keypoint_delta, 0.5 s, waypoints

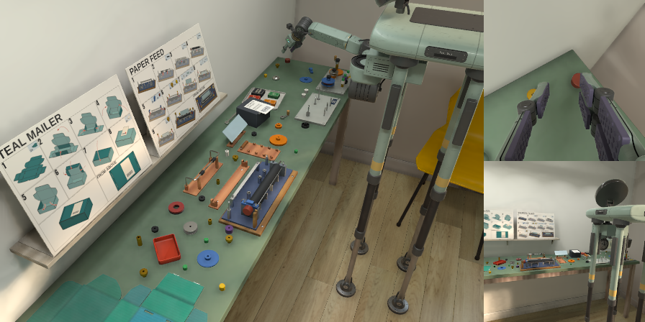R 249 938 2245, -23 74 63, 87 -13 47, 39. Base. Camera 1826, 0 61 80, 100 0 0

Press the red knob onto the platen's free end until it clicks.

R510554560495484516503499501
